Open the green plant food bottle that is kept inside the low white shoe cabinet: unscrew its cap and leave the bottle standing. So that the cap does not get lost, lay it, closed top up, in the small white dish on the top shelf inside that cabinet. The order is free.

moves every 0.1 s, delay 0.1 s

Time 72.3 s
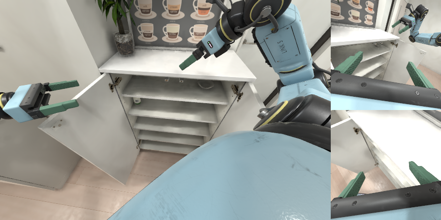C547 R522542353453573550561486578110e604552319 L431554319588507547547497412110e399585230

hold
R493497499500499503500 L501501501499499502500
R482492499499497507495 L503502503497498506491
R468487497498494513500 L505503506495497511500
R456483495496491520493 L506505508494495515486
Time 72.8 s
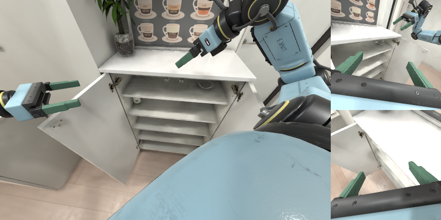C547 R515539352443568547559493581105e604549320 L432555321586517549550497413101e397583230

R452479493495489525500 L507506508493494518500
R454476492495488527495 L507506508492493519490
R456472490496487527500 L509506508492492521500
R457467488498486527493e500487503 L510506509492491523488
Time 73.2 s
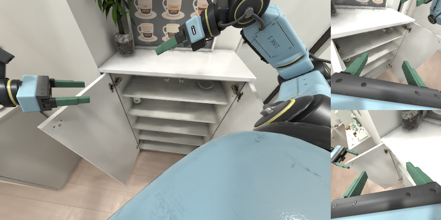C547 R495529349415544531541518589097e603546322 L436557324571546553558504419085e393574233

R465466486501487522500e504467500 L511505508493490522500
R477469485504489514500e510443491 L513505507494489521500
R485470485506492508494 L515505506495489520488
R494471483507496502500 L520507506495488520500
